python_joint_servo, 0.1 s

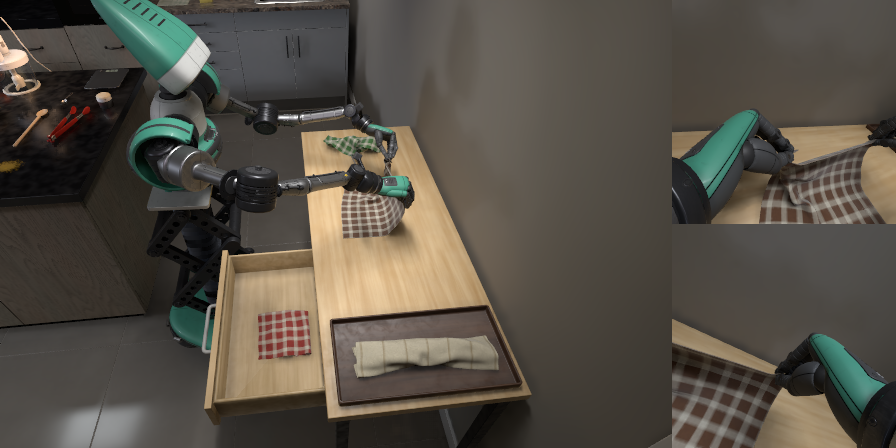R joints 103 42 -120 85 26 -31 100, 694 -194 1012, 42 15 -89, 91 -8 42, 0, tips 14 40 125, 20 51 126, 3 47 125, -13 47 121, -27 49 109. L joints 51 11 -22 60 63 -47 18, 697 44 1008, 8 -79 -61, -99 -2 -11, 0, tips 15 -39 125, 21 -49 125, 5 -49 127, -13 -47 122, -28 -49 110. Torso joints 316. Base. Camera 354 -1139 1863, 9 71 -70, 99 -12 0
right.servo_j([1.790, 0.734, -2.091, 1.476, 0.453, -0.547, 1.740])
right.gripper.move(0.000)
right.move_thumb(0.014, 0.040, 0.125)
right.move_index(0.020, 0.051, 0.126)
right.move_middle(0.003, 0.047, 0.125)
right.move_ring(-0.013, 0.047, 0.121)
right.move_little(-0.027, 0.049, 0.109)
left.servo_j([0.883, 0.198, -0.389, 1.039, 1.098, -0.819, 0.313])
left.gripper.move(0.000)
left.move_thumb(0.015, -0.039, 0.125)
left.move_index(0.021, -0.049, 0.125)
left.move_middle(0.005, -0.049, 0.127)
left.move_ring(-0.013, -0.047, 0.122)
left.move_little(-0.028, -0.049, 0.110)
torso.move(0.316)
base.move(0.000, 0.000, 0.000)

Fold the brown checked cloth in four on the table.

right.servo_j([1.781, 0.779, -2.079, 1.577, 0.359, -0.638, 1.787])
right.move_thumb(0.018, 0.068, 0.113)
right.move_index(0.019, 0.035, 0.119)
right.move_middle(0.005, 0.039, 0.121)
right.move_little(-0.028, 0.050, 0.110)
left.servo_j([0.906, 0.199, -0.398, 1.003, 1.157, -0.860, 0.174])
left.move_thumb(0.019, -0.067, 0.113)
left.move_index(0.019, -0.034, 0.118)
left.move_middle(0.005, -0.040, 0.121)
left.move_ring(-0.013, -0.047, 0.121)
left.move_little(-0.028, -0.050, 0.110)
